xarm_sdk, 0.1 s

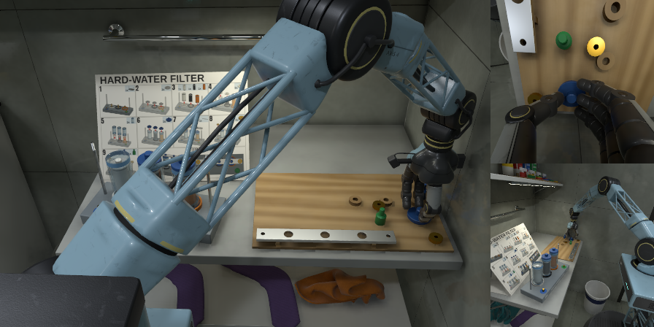R 603 -599 46, 0 0 -100, 100 0 0, 21, tips 0 -27 176, 30 17 178, 0 18 177, -30 15 177. Base. Camera -258 -245 780, 81 7 -58, 6 -100 -3
arm.set_servo_cartesian([602.8, -599.5, 45.6, 179.8, 0.2, 90.2])
arm.set_gripper_position(120)
arm.move_thumb(0.0, -26.8, 176.2)
arm.move_index(30.3, 16.5, 177.6)
arm.move_middle(0.0, 17.9, 177.5)
arm.move_ring(-30.3, 15.5, 177.4)
base.move(0.0, 0.0, 0.0)

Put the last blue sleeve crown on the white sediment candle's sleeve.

arm.set_servo_cartesian([602.8, -599.7, 49.9, 180.0, 0.2, 90.2])
arm.set_gripper_position(16)
arm.move_thumb(0.0, -14.3, 172.3)
arm.move_index(30.3, 13.8, 176.9)
arm.move_middle(0.0, 15.1, 176.8)
arm.move_ring(-30.3, 14.0, 176.8)
base.move(0.1, 0.0, 0.0)
